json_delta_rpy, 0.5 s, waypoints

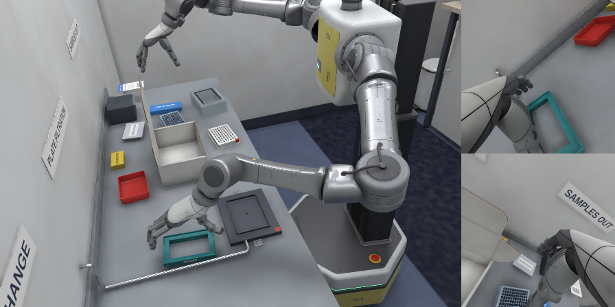R 691 -99 284, 0 0 -100, 100 0 0, 104, tips 9 -10 133, 25 112 135, 7 113 135, -11 113 131. L 624 498 46, 0 0 -100, -100 -6 0, 104, tips 6 35 118, 25 -136 118, 7 -137 118, -11 -137 114. Base. Camera 502 1164 769, -2 -81 -58, -99 8 -9

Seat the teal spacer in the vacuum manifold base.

{"right": {"position": {"x": -0.1, "y": 0.1, "z": 0.0}, "rotation": {"roll": 0.1, "pitch": -0.1, "yaw": 0.0}}, "left": {"position": {"x": 0.0, "y": 0.7, "z": -26.2}, "rotation": {"roll": -0.1, "pitch": -0.4, "yaw": 0.0}, "thumb": {"thumb_x": 0.0, "thumb_y": -4.0, "thumb_z": 6.0}, "index": {"index_x": 0.0, "index_y": 4.0, "index_z": 4.0}, "middle": {"middle_x": 0.0, "middle_y": 6.3, "middle_z": 5.3}, "ring": {"ring_x": 0.0, "ring_y": 5.0, "ring_z": 4.0}}, "base": {"forward": 0.0, "left": 0.1, "turn_left": 0.0}}
